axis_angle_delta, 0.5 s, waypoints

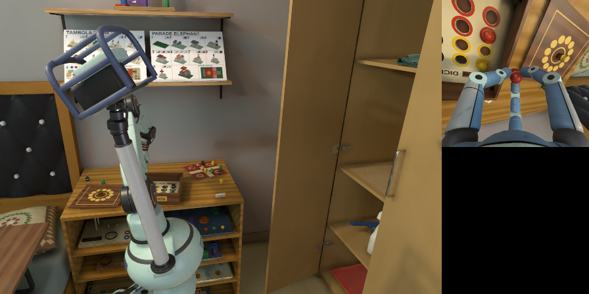R 13 -468 111, 30 6 -95, 91 -32 27, 18, tips 0 -16 146, 15 8 146, -15 8 146. Base. Camera -150 1083 858, -18 -91 -36, -98 19 1

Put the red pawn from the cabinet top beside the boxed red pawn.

position: -4.1 7.4 -1.7; rotation: 0.04 0.01 1.00 16.7; gripper: 0.3; thumb: 0.0 0.7 -0.3; index: -0.9 -0.5 -0.4; middle: 0.8 -0.4 -0.4
base: 0.0 0.0 0.0
